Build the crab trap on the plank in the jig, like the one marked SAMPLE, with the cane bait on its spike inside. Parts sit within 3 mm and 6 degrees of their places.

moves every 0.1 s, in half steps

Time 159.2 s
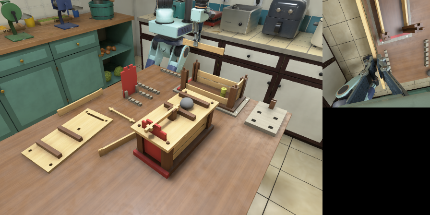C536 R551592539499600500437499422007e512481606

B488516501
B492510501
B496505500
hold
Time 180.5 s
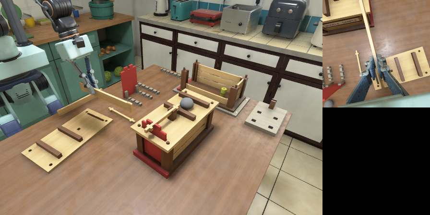C536 R435592411526595481441500419007e350481458

R489496511500518500500
R496500504500506500500
hold
hold
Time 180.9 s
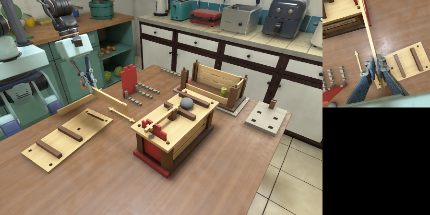C536 R433592411525595480437500422007e350480461

hold
B500502500
B500504500
B500507500
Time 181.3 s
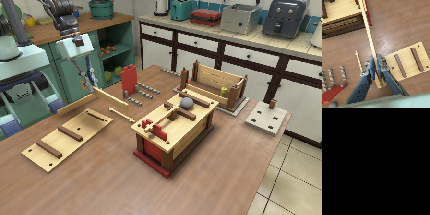C536 R434592412525595480437500422007e350480462

B500509500
B500512500
B500515500
B500518500
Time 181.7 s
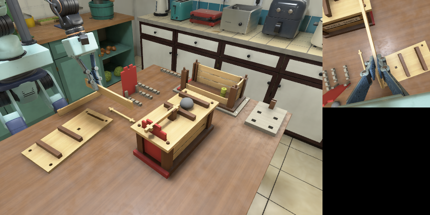C536 R438592417525595480437500422007e354480466

B501520500
B501522500
B500524500
B500527500
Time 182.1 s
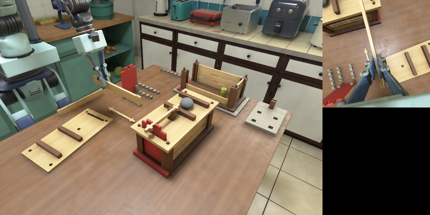C536 R444592425525595480437500422007e360480473

B501529500
B501531500
B500532500
B500534500
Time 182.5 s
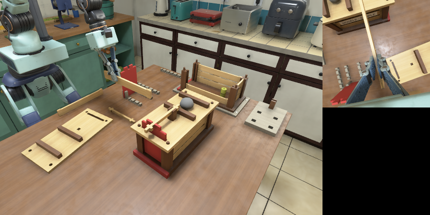C536 R453592435525595480437500422007e368480484

B501535500
B501536500
B501537500
B500538500
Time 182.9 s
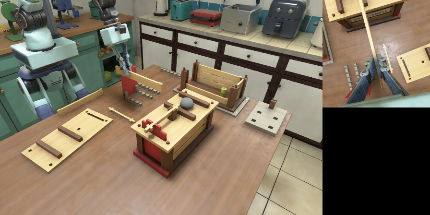C536 R464592448525595480437500422007e379480496

B500539500
B501540500
B501539500
B501539500
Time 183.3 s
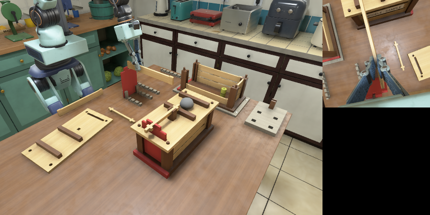C536 R475592461525595480437500422007e390480509

B501539500
B501539500
B500539499
B500538499
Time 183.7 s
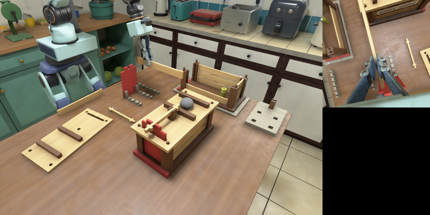C536 R485592474525595480437500422007e401480522

B501536500
B501536501
B501535500
B500532500
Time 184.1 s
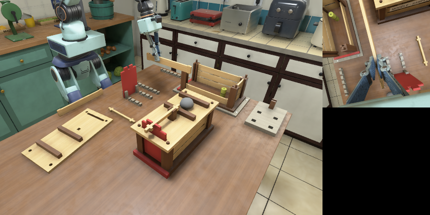C536 R496592486525595480437499422007e411480534

B500531500
B500529500
B501527500
B501525500
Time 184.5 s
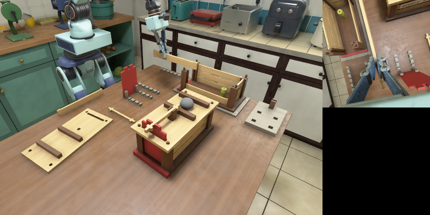C536 R503592495525595480437500422007e419480544

B500523500
B500520500
B500518500
B501515500
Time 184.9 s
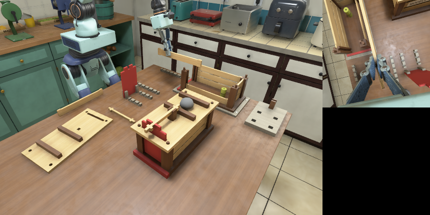C536 R509592502525595480437500422007e425480551

B500513500
B500510500
B500507500
B500504500
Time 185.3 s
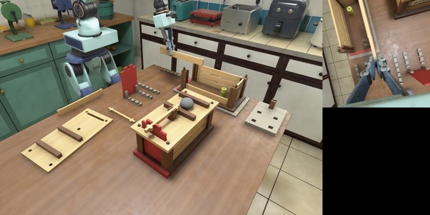C536 R512592505525595480437500422007e428480555

hold
hold
hold
hold
hold
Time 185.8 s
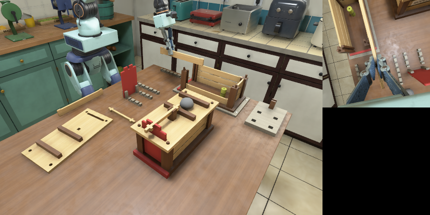C536 R511592505525595480437500422007e428480555

R514502492
R533506482
R554512470
R571514461
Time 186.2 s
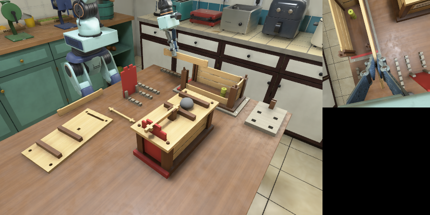C536 R518593501524595480437500422007e433484552

R583518456501500499500
R587520452
R587524452
R580528456
